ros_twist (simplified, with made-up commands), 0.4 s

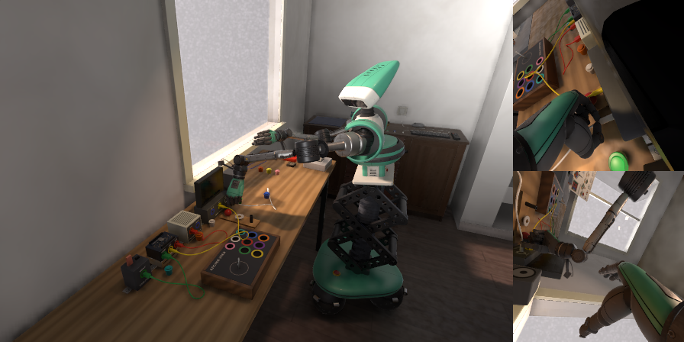R 568 260 278, 79 59 -14, -52 78 34, 96, tips 15 -12 123, 21 106 124, 4 106 125, -13 107 122, -28 104 102. L 578 492 37, 12 -25 -96, 11 -96 26, 0, tips 14 -39 106, 19 -53 108, 7 -45 64, -10 -43 57, -22 -42 51. Base. Camera -33 1515 746, 39 -82 -41, -90 -43 0

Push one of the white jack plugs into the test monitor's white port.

right_twist: {linear: {x: -0.011, y: 0.000, z: 0.007}, angular: {x: 0.00, y: -0.01, z: 0.00}}
right_gripper: {position: 0.096}
right_thumb: {thumb_x: 0.000, thumb_y: 0.000, thumb_z: 0.000}
right_index: {index_x: 0.000, index_y: 0.000, index_z: 0.000}
right_middle: {middle_x: 0.000, middle_y: 0.000, middle_z: 0.000}
right_ring: {ring_x: 0.000, ring_y: 0.000, ring_z: 0.000}
right_little: {little_x: 0.000, little_y: 0.000, little_z: 0.000}
left_twist: {linear: {x: 0.027, y: -0.004, z: 0.001}, angular: {x: 0.00, y: -0.08, z: 0.02}}
left_gripper: {position: 0.000}
left_thumb: {thumb_x: 0.001, thumb_y: -0.006, thumb_z: -0.005}
left_index: {index_x: 0.000, index_y: 0.004, index_z: -0.007}
left_middle: {middle_x: 0.000, middle_y: 0.000, middle_z: 0.000}
left_ring: {ring_x: 0.000, ring_y: 0.000, ring_z: -0.003}
left_little: {little_x: 0.000, little_y: 0.000, little_z: 0.000}
cmd_vel: {linear: {x: -0.001, y: 0.000}, angular: {z: 0.002}}
